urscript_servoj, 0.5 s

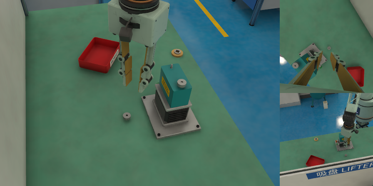R joints -43 39 104 0 36 103, 591 529 181, 1 1 -100, 86 51 1, 38. Torso joints 166. Base. Camera 102 818 732, 58 -36 -73, -50 -87 3
servoj([-0.7560, 0.6883, 1.8075, -0.0022, 0.6327, 1.7937])
rq_move(200)
set_torso([0.166])
set_base([0.000, 0.000, 0.0000])

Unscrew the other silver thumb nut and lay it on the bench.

servoj([-0.7358, 0.5351, 1.9296, -0.0026, 0.6814, 2.4553])
set_base([0.000, 0.000, -0.0001])
